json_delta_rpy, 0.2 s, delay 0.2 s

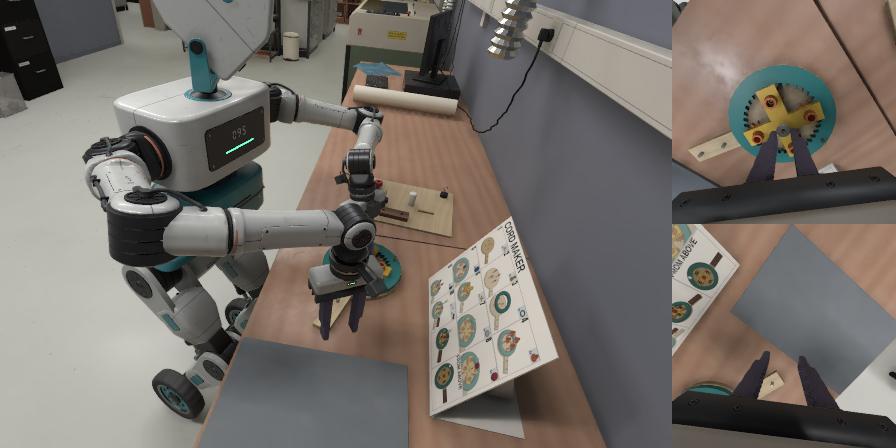R 517 -175 111, 0 0 -100, -66 -75 0, 52. L 456 117 72, 21 -6 -98, 27 96 0, 24. Base. Camera 690 -639 730, -32 74 -59, 89 45 8

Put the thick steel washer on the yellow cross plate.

{"left": {"position": {"x": 1.0, "y": -1.1, "z": -2.1}, "grip": 0.15}}
